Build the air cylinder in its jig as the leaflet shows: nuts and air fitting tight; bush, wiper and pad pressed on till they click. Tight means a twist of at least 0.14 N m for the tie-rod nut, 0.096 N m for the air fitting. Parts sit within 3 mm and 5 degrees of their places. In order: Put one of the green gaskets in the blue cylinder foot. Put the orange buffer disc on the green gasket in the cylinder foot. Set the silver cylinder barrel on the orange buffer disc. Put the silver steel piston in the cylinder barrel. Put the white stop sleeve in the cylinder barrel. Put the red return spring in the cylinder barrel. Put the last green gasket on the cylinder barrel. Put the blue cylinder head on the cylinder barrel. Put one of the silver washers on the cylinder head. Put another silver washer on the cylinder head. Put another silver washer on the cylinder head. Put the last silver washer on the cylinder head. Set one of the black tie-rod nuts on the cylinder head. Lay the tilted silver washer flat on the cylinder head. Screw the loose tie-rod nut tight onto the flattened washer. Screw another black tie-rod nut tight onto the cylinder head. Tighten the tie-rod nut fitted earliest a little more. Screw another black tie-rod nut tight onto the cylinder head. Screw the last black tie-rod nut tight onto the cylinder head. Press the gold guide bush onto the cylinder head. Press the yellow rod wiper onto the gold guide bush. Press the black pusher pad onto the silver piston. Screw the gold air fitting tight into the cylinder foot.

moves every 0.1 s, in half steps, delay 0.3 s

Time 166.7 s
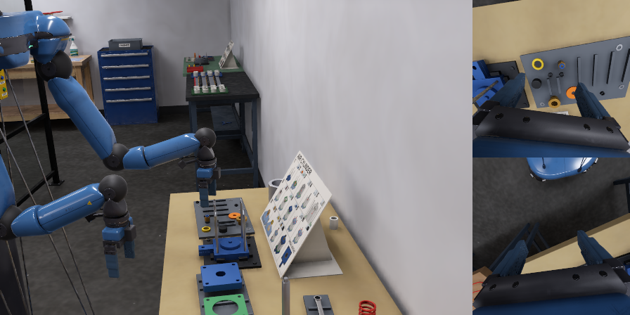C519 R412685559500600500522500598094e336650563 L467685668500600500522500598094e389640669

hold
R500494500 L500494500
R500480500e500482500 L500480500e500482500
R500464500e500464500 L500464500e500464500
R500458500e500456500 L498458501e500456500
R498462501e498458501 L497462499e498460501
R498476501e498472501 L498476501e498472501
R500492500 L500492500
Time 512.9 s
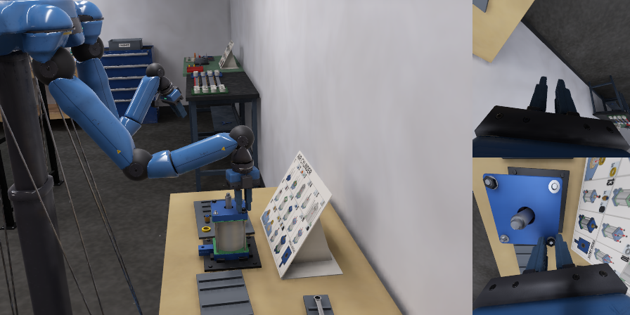C519 R498668610500600500587500549019e420626605 L437632778537586535432499573019e375640720

R499500498500394500500
R499498498500394500500
R500500500498396501500
R500500500498396501500
R500498500500394500500
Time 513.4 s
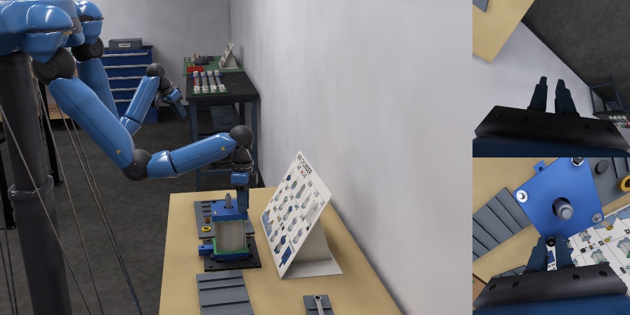C519 R498668610500600500514500599019e420626605 L437632778537586535432500573019e375640720

R500498500501394502500
R500500500501396502500
R500500500500394500500
R500500500500394500500
R498500501500396500500
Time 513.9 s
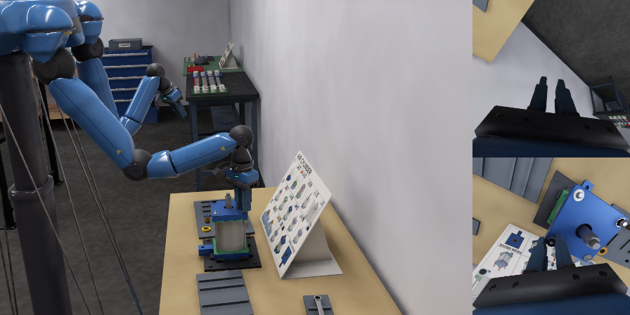C519 R498668610500600500424500565019e420626605 L437632778537586535432500573019e375640720

R498498501500396500500
R500498500500394500500
R500500500500394500500
R499500498500402500500
R499500498500440500500
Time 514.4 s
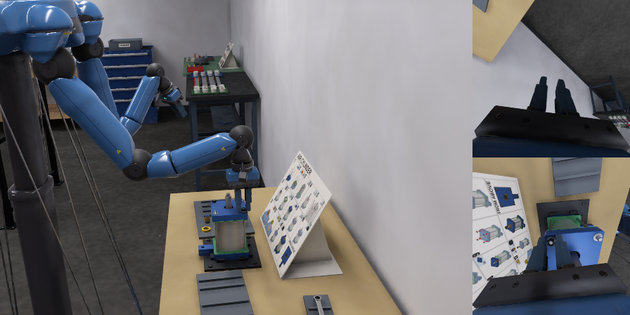C519 R498668610500600500408500461019e420626605 L437632778537586535432499573019e375640720

R500500500500478500500
hold
R500498500
R500498500500502500489
hold
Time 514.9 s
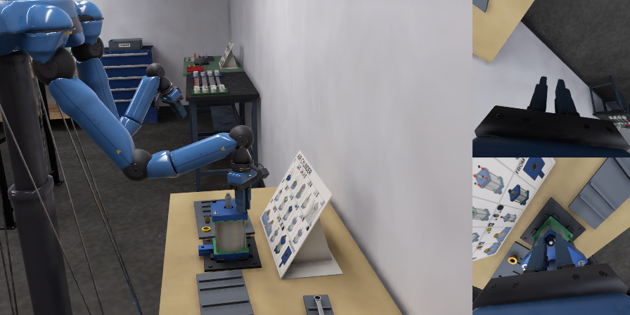C519 R498668610500600499444499417019e420626605 L437632778537586535432499573019e375640720

hold
hold
hold
hold
R500500500500508500500
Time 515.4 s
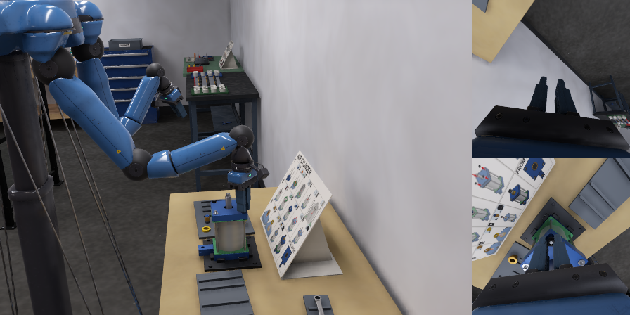C519 R498668610500600499443499418013e420626605 L437632778537586535432499573019e375640720

R500500500500544500504
R500500500500584500500
R500500500500602500500
R499500498500604500500
R499500498499606498500
R499500498499606498500
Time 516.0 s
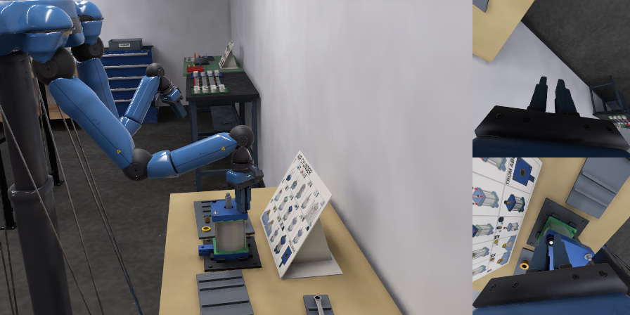C519 R498668610500600500420499441013e420626605 L437632778537586535432500573019e375640720

R500500500500604500500
R500500500500604500500
R499500498500606500500
R497500499500606500500
R497500499500606500500
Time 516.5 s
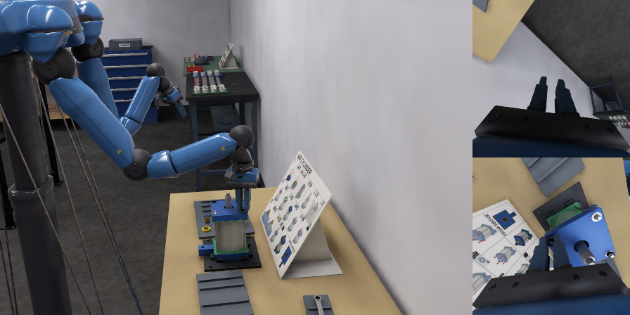C519 R498668610500600500411500545013e420626605 L437632778537586535432500573019e375640720

R497500499500606500500
R497500499500606500500
R497500499500604500500
R500500500500604500500
R500500500500606500500
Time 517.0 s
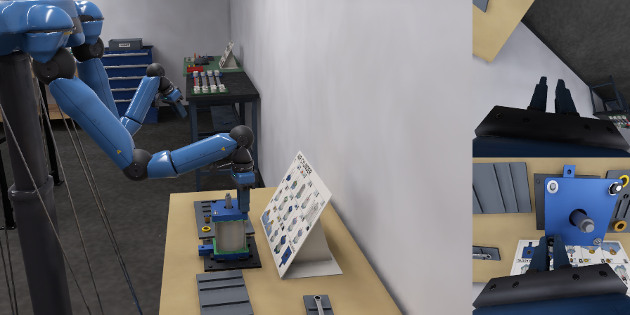C519 R498668610500600500491500600013e420626605 L437632778537586535432499573019e375640720

R500500500499606498500
R500500500500606500500
R499500498500606500500
R499500498500604500500
R499500498499606498500
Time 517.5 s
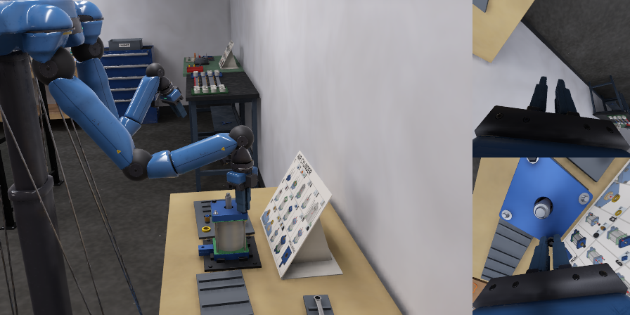C519 R498668610500600499579500561012e420626605 L437632778537586535432500573019e375640720

R499500498499606498500
R499500498500606500500
R499500498500604500500
R499500498500604500500
R497500499500598500515
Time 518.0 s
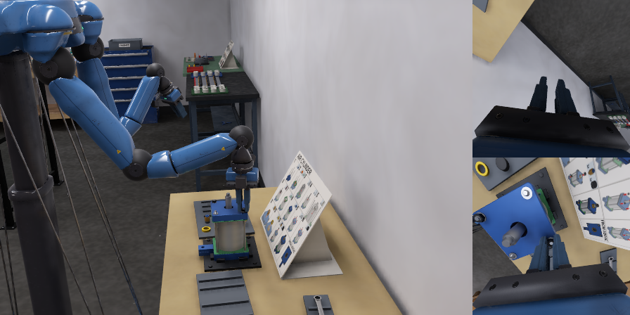C519 R498668610500600500594500466012e420626605 L437632778537586535432500573019e375640720

R497500499500562500507
hold
hold
hold
R500498500500500500500
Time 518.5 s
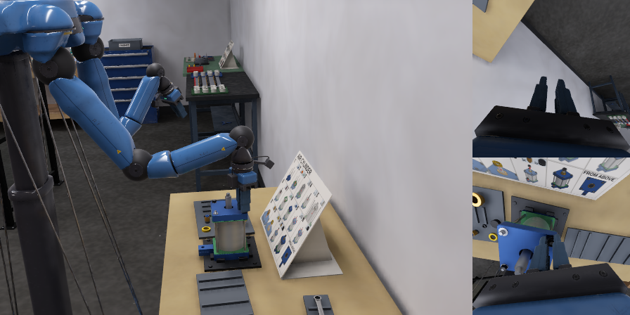C519 R498668610500600500543500410012e420626605 L437632778537586535432499573019e375640720

R500498500500492500500
R501500502500456500500
R500500500500416500500
R500498500500398500500
R500498500500394500500
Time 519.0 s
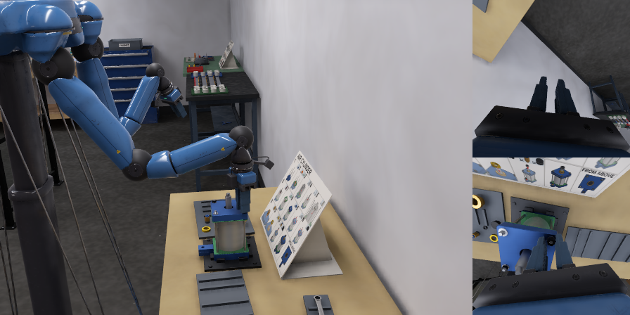C519 R498668610500600500549500413019e420626605 L437632778537586535432500573019e375640720

R500500500500394500500
R500500500500394500500
R500500500500394500500
R500500500500394500500
R500500500500396500500
